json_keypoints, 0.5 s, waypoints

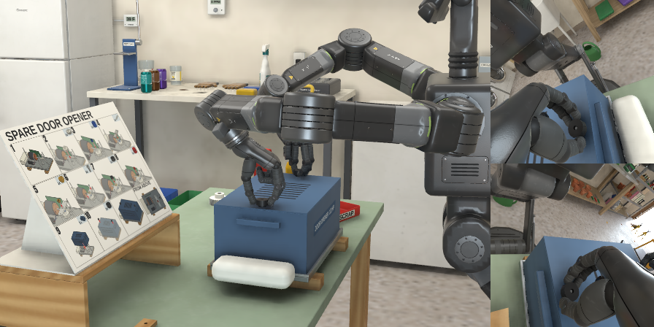R 397 -84 199, 0 0 -100, -72 70 0, 20, tips 16 30 124, 23 64 125, 6 65 125, -10 40 64, -22 39 58. L 422 216 201, 0 -1 -100, 98 21 0, 23, tips 14 -27 125, 24 -65 125, 6 -63 126, -10 -40 66, -21 -39 60. Base. Camera 58 1720 630, 25 -94 -22, -97 -26 0
{"right": {"points": [396.9, -83.8, 318.6, 411.3, -97.4, 198.6, 382.9, -69.7, 198.6], "thumb": [15.9, 30.0, 123.6], "index": [23.4, 64.2, 124.8], "middle": [5.9, 65.2, 124.8], "ring": [-10.0, 39.9, 64.0], "little": [-21.5, 39.0, 57.7]}, "left": {"points": [421.3, 217.1, 320.5, 442.5, 220.7, 200.6, 400.9, 211.6, 200.5], "thumb": [14.4, -26.7, 124.7], "index": [23.9, -65.5, 125.5], "middle": [6.2, -63.1, 125.7], "ring": [-9.6, -40.1, 65.6], "little": [-21.2, -38.7, 59.5]}, "base": [0.0, 0.0, 0.000]}

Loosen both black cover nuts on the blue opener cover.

{"right": {"points": [396.6, -81.7, 319.0, 408.3, -78.8, 199.0, 385.3, -84.8, 199.0], "thumb": [16.6, 53.7, 115.2], "index": [21.9, 53.4, 121.5], "middle": [6.0, 52.1, 119.9], "ring": [-9.9, 40.4, 58.4], "little": [-20.7, 39.9, 53.8]}, "left": {"points": [421.7, 218.2, 319.2, 425.0, 228.3, 199.2, 419.1, 207.1, 199.2], "thumb": [18.5, -54.7, 114.3], "index": [21.6, -48.7, 120.1], "middle": [5.2, -50.5, 119.5], "ring": [-9.5, -40.1, 61.3], "little": [-20.2, -39.2, 55.7]}}
